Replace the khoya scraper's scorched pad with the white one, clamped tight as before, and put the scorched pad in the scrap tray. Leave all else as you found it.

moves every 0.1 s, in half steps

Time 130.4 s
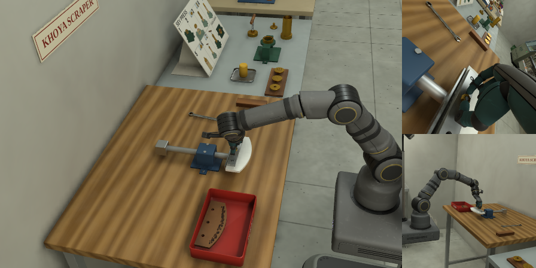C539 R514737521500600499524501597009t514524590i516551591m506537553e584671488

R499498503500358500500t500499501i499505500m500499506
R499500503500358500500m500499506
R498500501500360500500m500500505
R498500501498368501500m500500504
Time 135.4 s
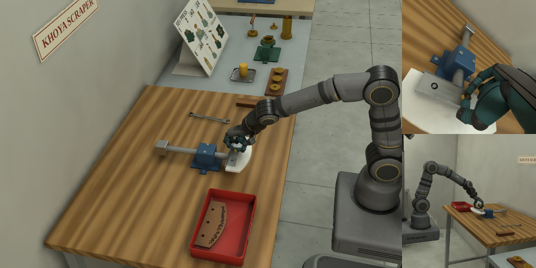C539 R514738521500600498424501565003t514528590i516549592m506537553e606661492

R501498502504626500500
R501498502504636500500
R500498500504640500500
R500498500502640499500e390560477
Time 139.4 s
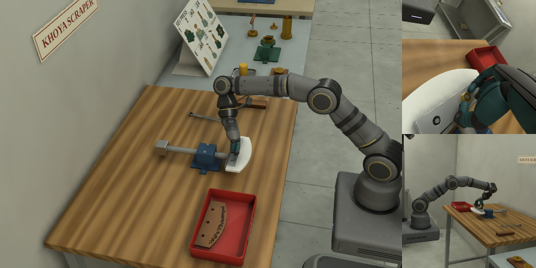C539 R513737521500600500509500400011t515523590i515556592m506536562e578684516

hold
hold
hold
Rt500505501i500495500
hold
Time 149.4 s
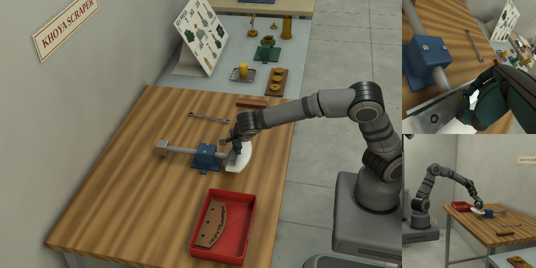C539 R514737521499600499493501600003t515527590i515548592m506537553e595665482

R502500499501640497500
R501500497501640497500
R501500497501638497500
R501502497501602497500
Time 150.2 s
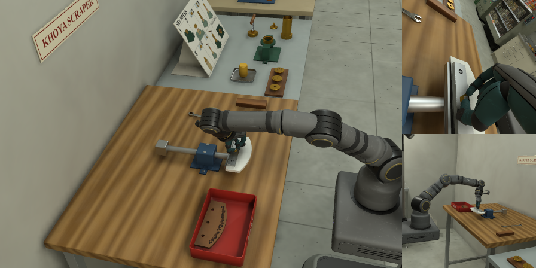C539 R514737521499600501579500561003t514526590i515548592m506537553e571685481

Rt501506498m500501499
R498500501499492498500t500502499i500498499m500501500
R497498499499482498500t500499500i500501500m500499500
R498496501499450498500m500499501
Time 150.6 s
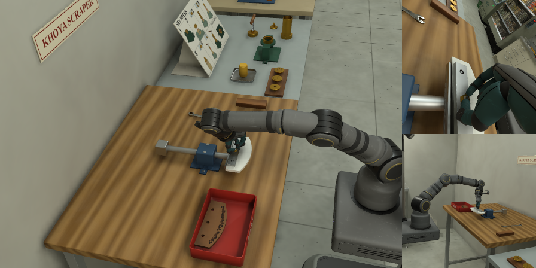C539 R514737521500600500577500564004t514526590i515548592m506537553e571684480

R498496501500412500500t500497500i500502500
R501498502500382500500t500497500i500503500
R501498502500370500500t499495500i499505500
R499500503500366500500t500498501i499506500m500500504
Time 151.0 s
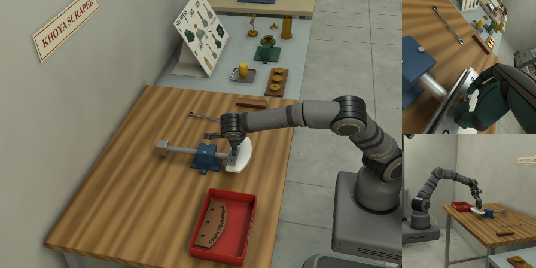C539 R514737521500600500528500596009t514523590i515552592m506537554e584672477

R499500503500366500500t500500501m500500505
R498502501500366500500i500502500m500500505
R498500501500368500500t501501500m500500505
R498500501500380500500
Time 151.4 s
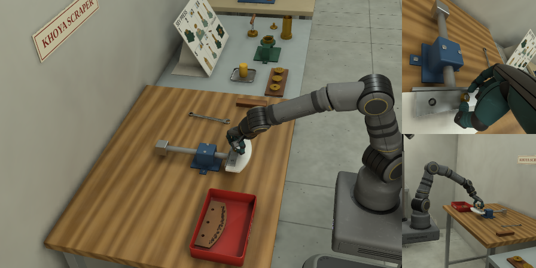C539 R514737521501600500442501581011t514523591i515556592m506536561e601662484

R498500501498392501500
R497500504498404501500
R497500504498408501500e514498533
R496498505501410502500
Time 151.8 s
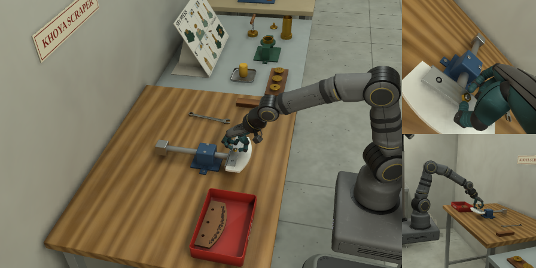C539 R514737521501600499406501535011t515523591i515556592m506536562e607660491

R497498504501410502500m500500501
R496500500500400500500
R496502500498386501500e458518547
R495502498497384502500
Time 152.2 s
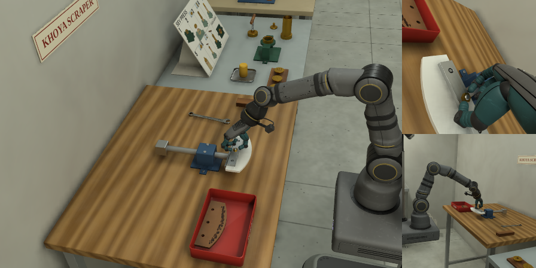C539 R513737521501600501403501476011t515523591i515556592m506536563e604662496

R496502500497394502500
R499502498498426501500
R500502500500460500500
hold
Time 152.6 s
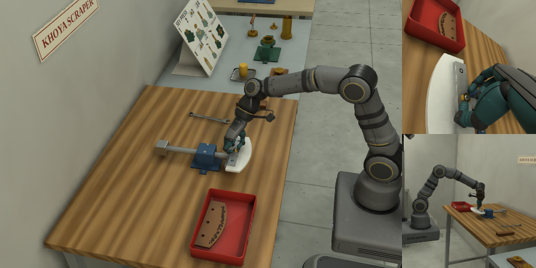C539 R513738521500600500421500439011t515523591i515556592m506536563e597666503

R501502502500498500500
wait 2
Rt500501500i500498500
Rt500505500i500495500
hold
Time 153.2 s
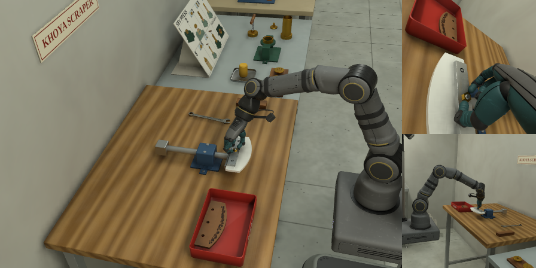C539 R513738521500600500421500439008t515524591i515554592m506536563e596666504

Ri501495500
Ri501495500
Rt500497500i500499500
Rt501503497i501495497m500500499
R500500500t501512493i502488492m500500497
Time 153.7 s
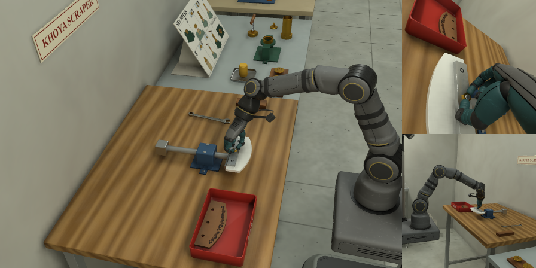C539 R513738521500600500421500439003t515527590i516550592m506536562e596666504

R500498500500502500500t502518490i504483488
R500498500500520500500t502516491m500500497
R498500501500546500500t502518490i501482488m500500497
R497500502500568500500t503518490
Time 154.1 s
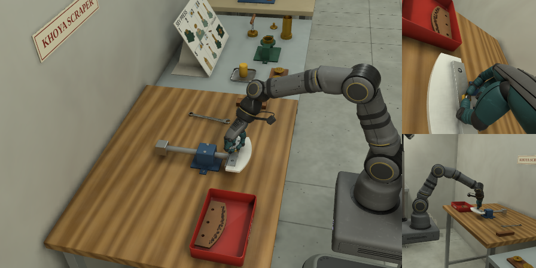C539 R513738521500600500412500452003t514528590i515549592m506536558e598665502

R497500504500576500500m500500497
R497502504500578500500
R499502503500576500500
R499502503500570500500i504482487m500500498
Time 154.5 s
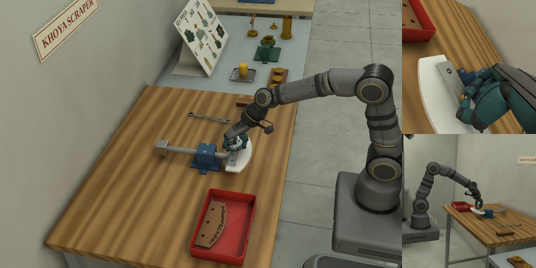C539 R513738521501600500400501496003t515527590i515549592m506536556e604662496

R499502503500560500500
R499502503501552502500
R499502503500548500500m500501499
R499502503500546500500
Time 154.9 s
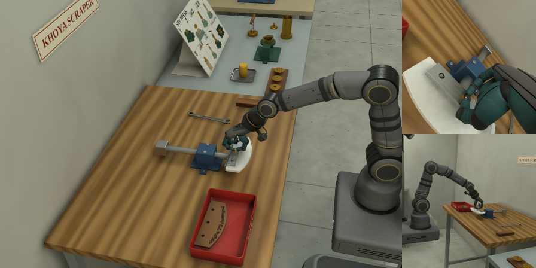C539 R513738521500600500404500527003t515527590i515549592m506537554e607661493

R499502503500546500500
R499500503500548500500
R499500503500548500500
R499502503500548500500
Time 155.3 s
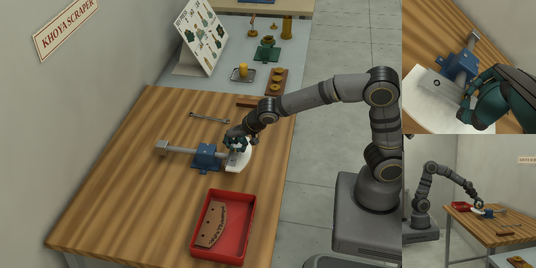C539 R513738521500600500415500553003t514527590i515548592m506537553e607661491

R500502504500548500500
R502502503498548501500
R502502503500550500500
R502502503500550500500
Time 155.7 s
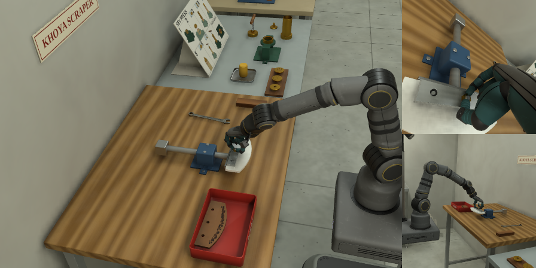C539 R513738521500600500431500572003t514527590i515548592m506537553e605661489

R502502503500548500500
R502502503500548500500
R502502503500548500500
R502502503500548500500
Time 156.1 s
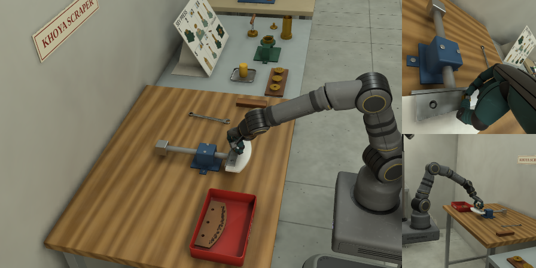C539 R514738521500600500454500589003t514527590i515548592m506537553e600663487

R502500503500548500500
R502502503500548500500
R502502503500548500500
R502502503498548501500
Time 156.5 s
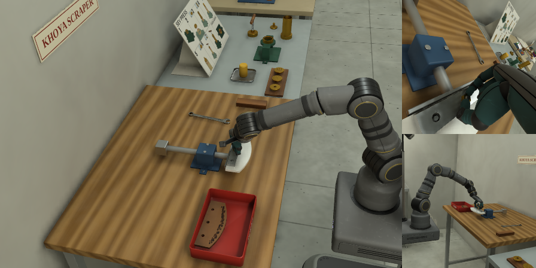C539 R514738521500600501484499599003t514527590i515548592m506537553e595665485

R503502501497548499500
R503502501497536499500
hold
R501500502500506500500
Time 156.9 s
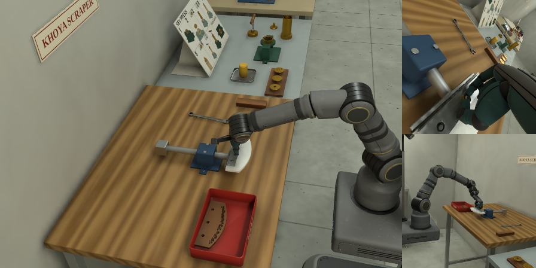C539 R514738521500600500503500600003t514527591i515548592m506537553e590667484

hold
hold
Rt503517491i503485489m500500499
R503500501500494500500t501507497i501493496
R502498499500484500500t500499500i500501500m500500501
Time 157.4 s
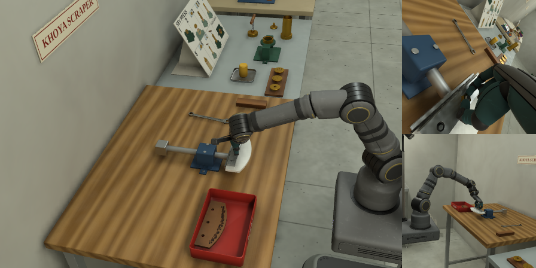C539 R514738521500600500502500600003t514527591i515548592m506537553e590667484

R500496500499450498500m500500501
R501496502497412499500t500498500i500502500
R499496503498382501500t500497500i500502500
R499498503498370501500t499495500i499505499
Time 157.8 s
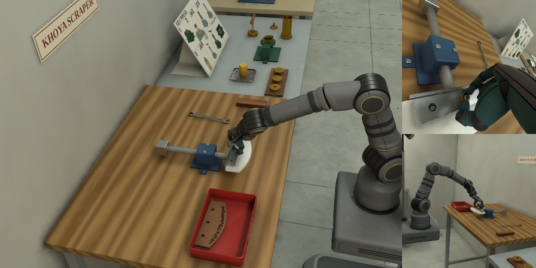C539 R514737521501600499461501592007t514525590i515551592m506537554e599663487

R498498501500380500500t500496500i499506499m500499504
R498498501500394500500t500499500i499504499m500499506
R498498501500406500500t501501500m500499506
R497498504498410501500m500500504
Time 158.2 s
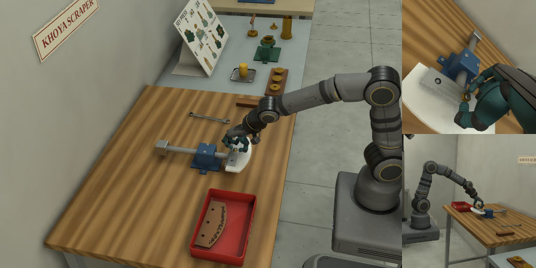C539 R514737521501600500409501542011t514523591i514556591m506536560e607661491

R497498504501410502500m500500503
R495498503499410503500e488506536
R496500500499398503500
R496498500498384501500
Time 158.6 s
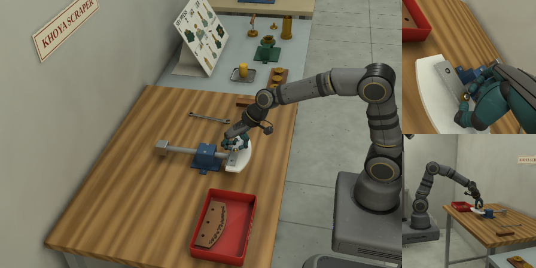C539 R513737522501600501400501496011t514523590i514556591m506536562e606661497

R496498497498370501500
R495498496498366501500
R498500497498364501500
R499502498498366501500
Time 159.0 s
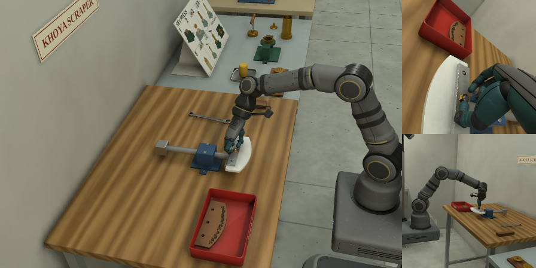C539 R513737521500600500440500420011t514523590i514556591m506536562e595668508

R502504499500378500500
R502506499499394498500
R502504499499428498500
R500502500499462498500
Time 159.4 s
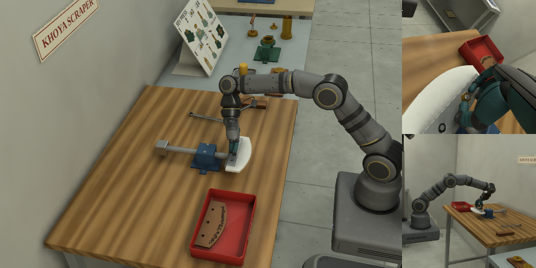C539 R513738521500600500494500400011t514523590i514556591m506536562e583680516

hold
hold
hold
Rt500504500i500496500
hold
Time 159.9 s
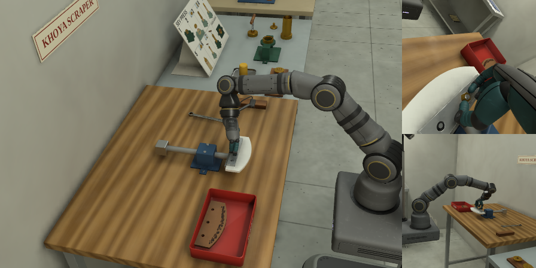C539 R513738521500600500496500400008t514525591i515554591m506536562e581681516

Rt500504500i500495500
R501500502i500495500
Ri500495500
Rt500497500i500497500
Rt501503497i501495497
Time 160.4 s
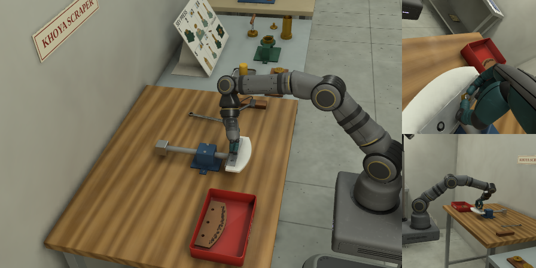C539 R513738521500600500496500400005t514526591i515550592m506536562e582681516

Rt502511494i503489493m500500498
Rt502518490i504483488m500500497
Rt502516491
R501500502500506500500t502518490i500482488m500500497
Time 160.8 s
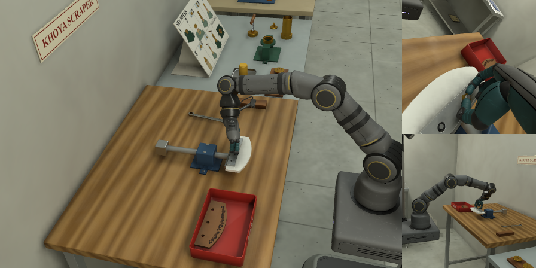C539 R513738521500600500496500400002t514528589i516549592m506536559e582681516

R497500499501520502500m500500497
R497502499501532502500
R497502499500530500500m500500497
R498500501500494500500
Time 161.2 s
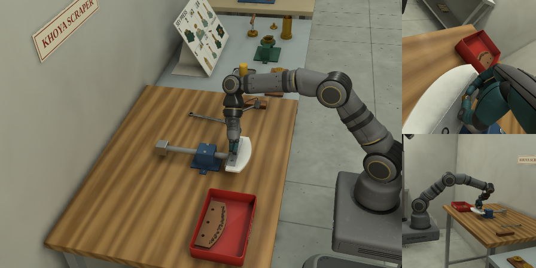C539 R513738520500600500481500402002t513528590i516549592m506536556e585678515

hold
R498500501500484500500t505518489m500501498
hold
hold
R498502501500516500500
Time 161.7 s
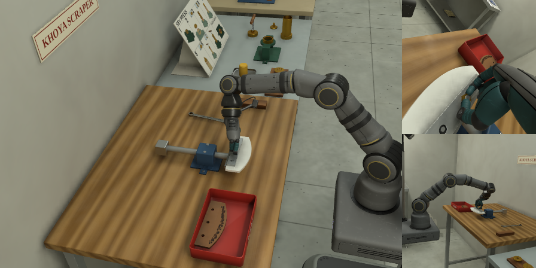C539 R513738521500600500490500401003t514528590i516549592m506537553e583679516

R497504499498532501500
R497504499498544501500
R496504500500546500500
R497504502500546500500
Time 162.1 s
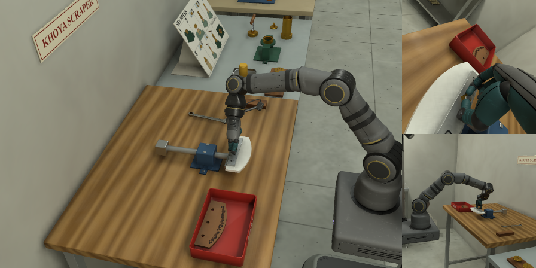C539 R513738520500600500469500405003t513528590i516549592m506537553e587675514

R497504502500546500500
R497504502500538500500
R497504502499528498500
R498500501500488500500
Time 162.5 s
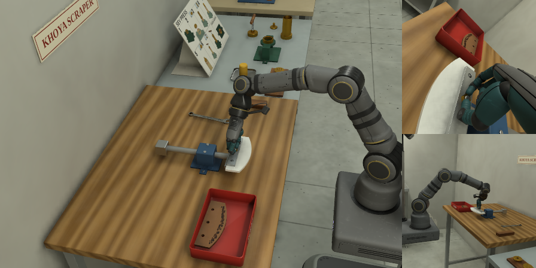C539 R513738521500600500449500414003t513527590i516549592m506537553e591671512

hold
hold
hold
hold
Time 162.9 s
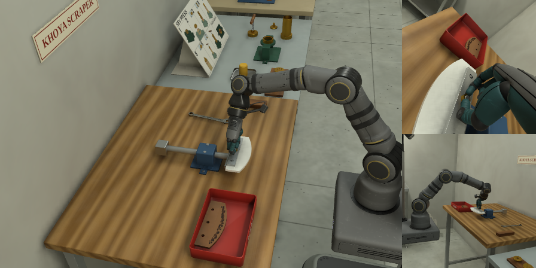C539 R513738521500600500457500410003t514527590i516548592m506537553e590673513

R498502501500514500500
R497504502500528500500
R497504502500538500500
R497504502500542500500
